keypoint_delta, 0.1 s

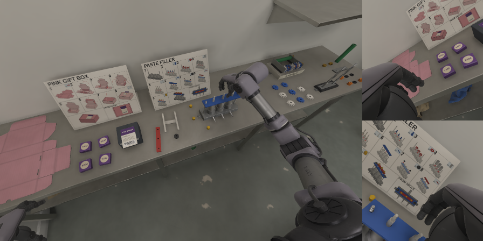R 237 567 539, 1 100 1, -37 0 93, 42, tips 15 18 124, 23 75 125, 5 76 125, -11 40 66, -27 38 59. L -456 559 -34, 0 100 0, 56 0 -83, 96, tips 15 12 123, 26 -105 124, 5 -106 125, -16 -106 122, -40 -102 103. Base. Head -34 58. Camera 776, 0 85 53, 100 0 0

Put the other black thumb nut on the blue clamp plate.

R442505464506500506494501491t500502500i500498500m500498500r500500499l500500501 L500500500 B500500500
